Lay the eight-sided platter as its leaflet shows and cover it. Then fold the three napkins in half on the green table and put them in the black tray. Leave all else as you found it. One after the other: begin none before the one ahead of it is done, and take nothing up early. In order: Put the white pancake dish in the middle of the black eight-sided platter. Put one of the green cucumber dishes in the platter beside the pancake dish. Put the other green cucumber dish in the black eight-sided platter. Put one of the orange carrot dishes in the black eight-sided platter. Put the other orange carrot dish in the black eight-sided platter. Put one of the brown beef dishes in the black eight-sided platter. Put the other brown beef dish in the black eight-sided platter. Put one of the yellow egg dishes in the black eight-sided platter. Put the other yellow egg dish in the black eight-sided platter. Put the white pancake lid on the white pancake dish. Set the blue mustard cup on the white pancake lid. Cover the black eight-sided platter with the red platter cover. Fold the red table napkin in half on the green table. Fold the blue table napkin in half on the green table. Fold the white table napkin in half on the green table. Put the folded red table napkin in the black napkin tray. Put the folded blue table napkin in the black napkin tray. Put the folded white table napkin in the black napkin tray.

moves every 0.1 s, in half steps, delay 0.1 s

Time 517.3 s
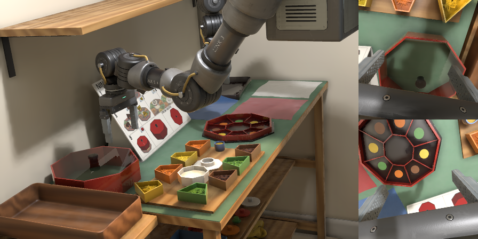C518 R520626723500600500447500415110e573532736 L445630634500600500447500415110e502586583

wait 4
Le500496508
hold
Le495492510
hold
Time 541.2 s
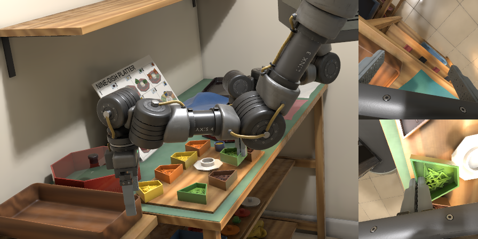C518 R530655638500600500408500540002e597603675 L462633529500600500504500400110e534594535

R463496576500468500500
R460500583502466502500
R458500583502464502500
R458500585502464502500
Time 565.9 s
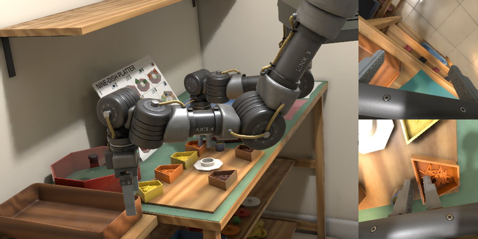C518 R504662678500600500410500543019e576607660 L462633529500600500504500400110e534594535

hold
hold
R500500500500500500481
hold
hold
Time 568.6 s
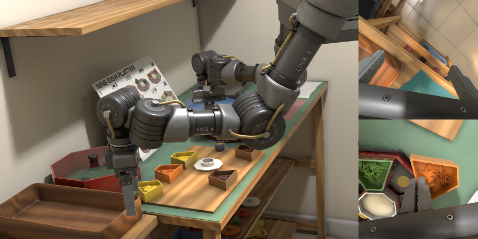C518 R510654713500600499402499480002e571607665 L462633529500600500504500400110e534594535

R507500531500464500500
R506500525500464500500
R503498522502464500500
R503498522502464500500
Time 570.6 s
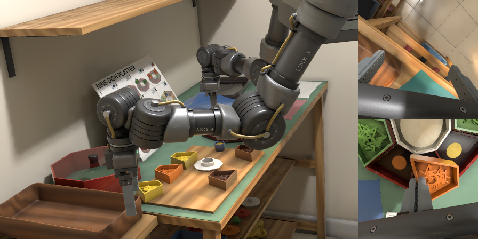C518 R515654738499600500493500400002e559604674 L462633529500600500504500400110e534594535

R505498521500464500500
R504500524500464500500
R503500522500464500500
R504498524500464500500
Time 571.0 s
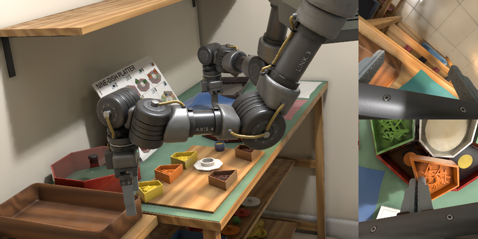C518 R516654742500600500515500401002e558602678 L462633529500600500504500400110e534594535

R505498523500464500500
R506498523500464500500
R505500521500464500500
R505498521500468500500
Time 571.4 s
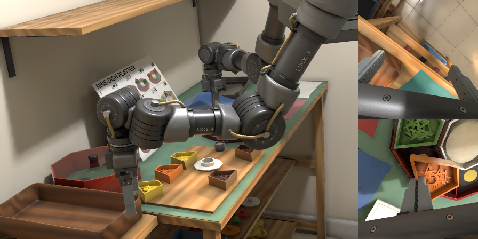C518 R517654748500600500543500410002e557601682 L462633529500600500504500400110e534594535

R505500519500470500500
R502500516500476500500
R501502510500482500500
R501506504
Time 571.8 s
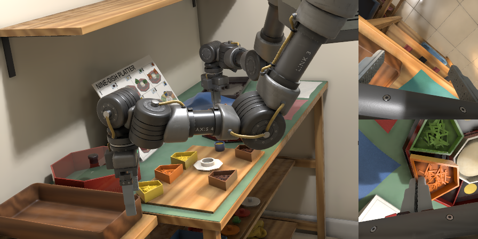C518 R517654752500600500560500420002e556599686 L462633529500600500504500400110e534594535

R500508502
R500512500
R502514500
R502512500
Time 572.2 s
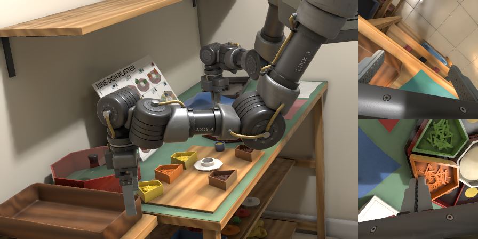C518 R517657752500600500562500421002e557599687 L462633529500600500504500400110e534594535

hold
R500502500
hold
hold
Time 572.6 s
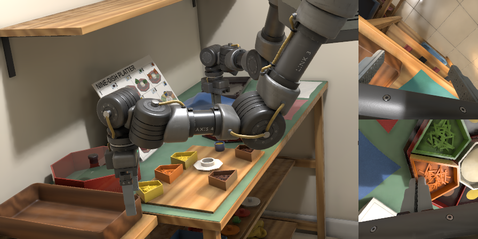C518 R517658752500600500562500421002e557599687 L462633529500600500504500400110e534594535

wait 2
R500500498500498500500
R498502498
R497506496
R500508498
R500510498
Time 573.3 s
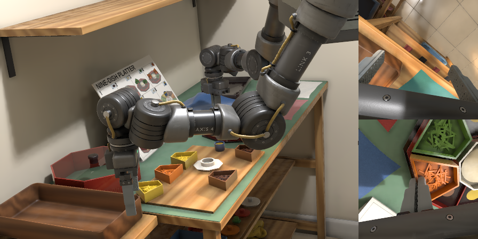C518 R517659752500600500562500422002e558599688 L462633529500600500504500400110e534594535

R500510500
R500510500
R500508500
R500508500
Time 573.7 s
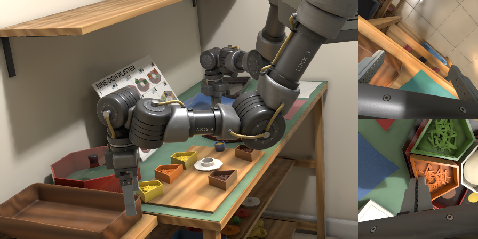C518 R517661752500600500562500422002e558599688 L462633529500600500504500400110e534594535

R500508500
R500506498
R500504498
R500504498
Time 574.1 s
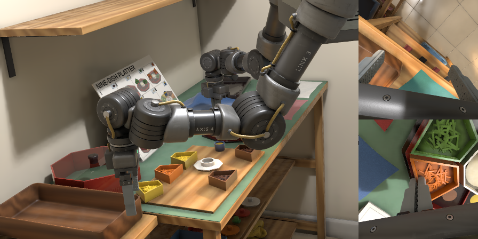C518 R517663752500600500562500422002e559599688 L462633529500600500504500400110e534594535

hold
R500500500
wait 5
R500500500500500500517
hold
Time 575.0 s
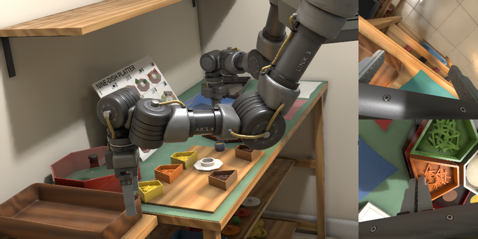C518 R517663752500600500562500422002e559599689 L462633529500600500504500400110e534594535

hold
hold
hold
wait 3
R500494500
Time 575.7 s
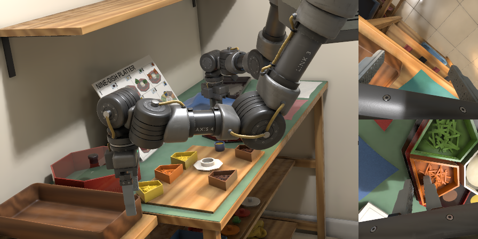C518 R517663752500600500562500422019e559599689 L462633529500600500504500400110e534594535

R500490498
R499482494
R498478488
R492476473500498500500
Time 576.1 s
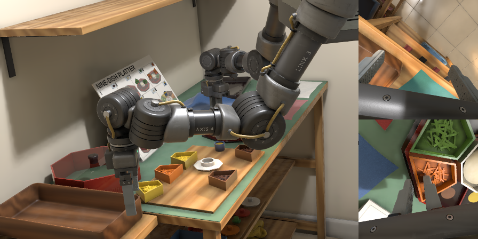C518 R517660751500600500562500422019e558599688 L462633529500600500504500400110e534594535

R485480452500494500500
R479488426500492500500
R475494411500490500500
R471498399500490500500
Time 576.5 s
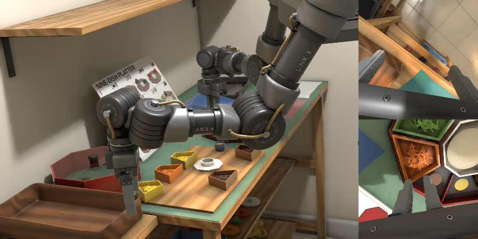C518 R513657740499600500566500424019e557602679 L462633529500600500504500400110e534594535

R469500397500490500500
R468502396500488500500
R469502397500488500500
R468502396498488500500
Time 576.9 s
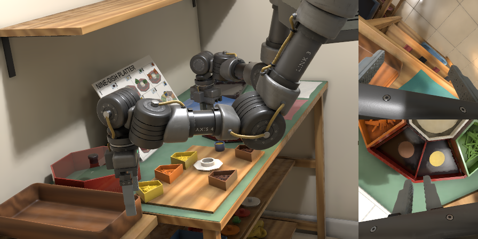C518 R507657719500600501572501430019e559605665 L462633529500600500504500400110e534594535

R469500397498490500500
R467500398500490500500
R468500396500490500500
R469500397498488500500
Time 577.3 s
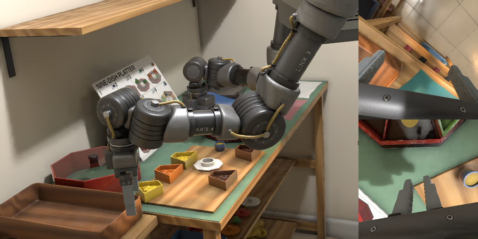C518 R501657700500600501576501435019e562606655 L462633529500600500504500400110e534594535

R469500397498488500500
R468502396500488500500
R469502397500490500500
R469500397498490500500
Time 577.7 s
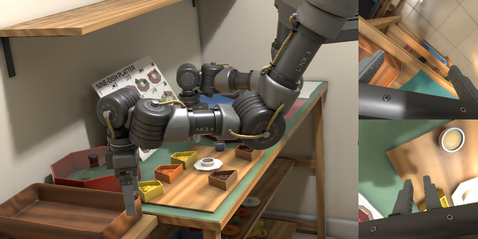C518 R494657676500600501582501442019e565607650 L462633529500600500504500400110e534594535

R468500396498490500500
R468500396498488500500
R466500396500488500500
R467500398500488500500
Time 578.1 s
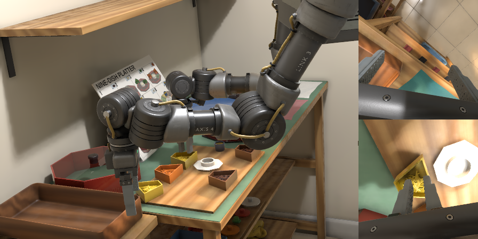C518 R488657655500600500586500449019e564606648 L462633529500600500504500400110e534594535

R469500401498490500500
R473500413498490500500
R477500427498492500500
R485502452
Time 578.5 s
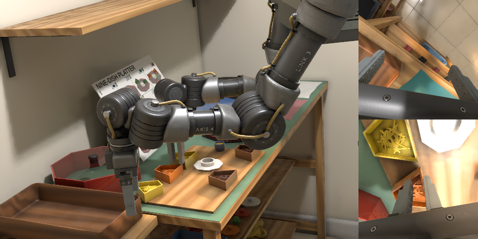C518 R482657636500600501589500455019e558605647 L462633529500600500504500400110e534594535

R492502473498498500500
R496502488
R499500496
hold
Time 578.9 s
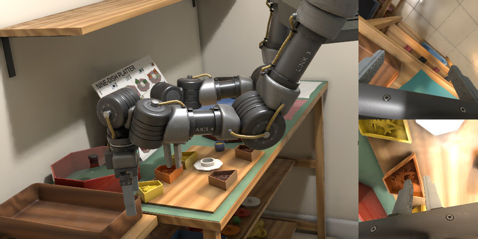C518 R480658631500600500590500456019e555605646 L462633529500600500504500400110e534594535

hold
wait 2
R500502500
R502506500
R502510500
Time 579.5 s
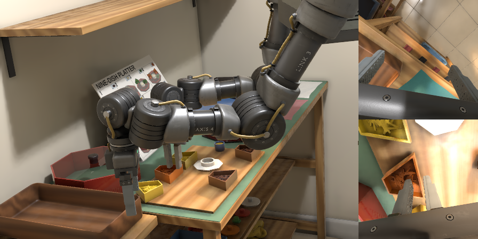C518 R480658630500600500590500456019e555605646 L462633529500600500504500400110e534594535

R502510498
R502510498
R500510500
R500512500
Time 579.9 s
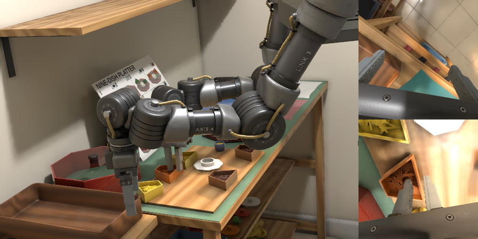C518 R480660630500600500590500456019e555605646 L462633529500600500504500400110e534594535

R500510500
R500508500
R500506502
hold
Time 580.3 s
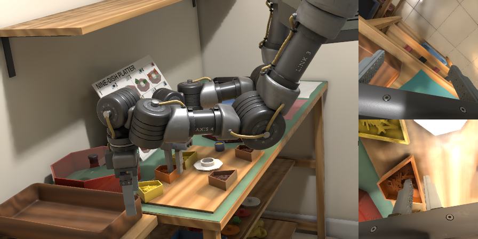C518 R480662630500600500590500456019e555605647 L462633529500600500504500400110e534594535

hold
hold
R500500500500500500481
hold
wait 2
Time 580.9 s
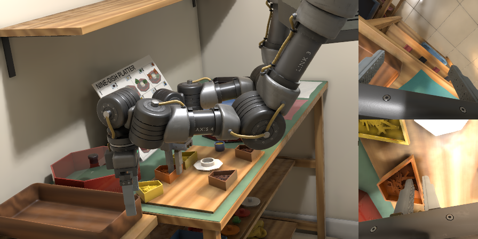C518 R480662630500600500590500456008e555605648 L462633529500600500504500400110e534594535

hold
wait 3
R500496500
R500490500
R502484500
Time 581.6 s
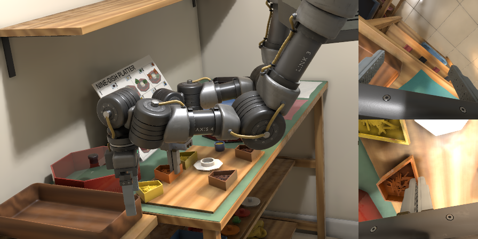C518 R480662630500600500590500456002e555605648 L462633529500600500504500400110e534594535

R502478500
R502472502
R507470505
R517476518502502500500
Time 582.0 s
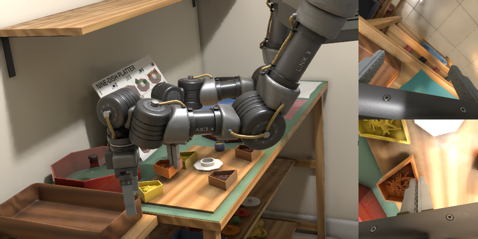C518 R481657631500600499590500456002e555605646 L462633529500600500504500400110e534594535

R531484532502506500500
R546490548500508500500
R555494561500510500500
R563498568500512500500
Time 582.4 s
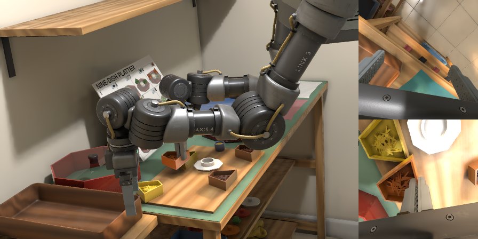C518 R487654638500600500588500453002e562606644 L462633529500600500504500400110e534594535

R565500569500512500500
R565500571500512500500
R565500571502512500500
R565500569502512500500
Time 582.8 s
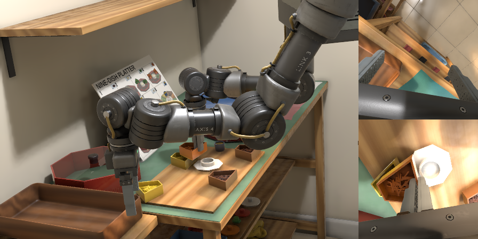C518 R499654651499600499584500446002e574607643 L462633529500600500504500400110e534594535

R563500572502510500500
R563500572500510500500
R565500569500512500500e544494496
R565500567502512500500e550496509
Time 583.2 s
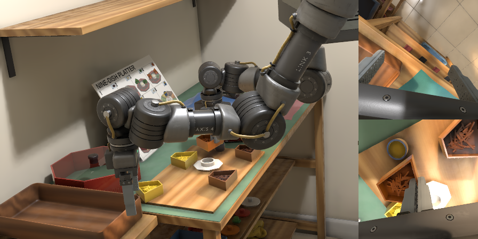C518 R512654665499600500580500440002e584606639 L462633529500600500504500400110e534594535

R565500571502512500500e544496510
R565500571500512500500e533496503
R565500571500512500500e529496506
R563498570502512500500e524496513
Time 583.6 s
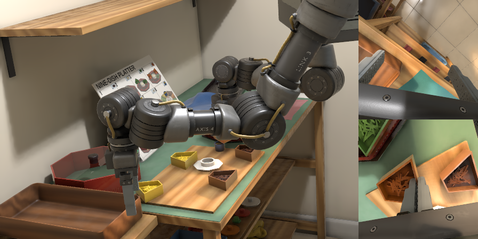C518 R527654681499600499574500432002e592605639 L462633529500600500504500400110e534594535

R565498571502512498500e516498512
R563500570502510498500e505500507
R563500570500510500500e497502509
R560500566500512500500e496502513
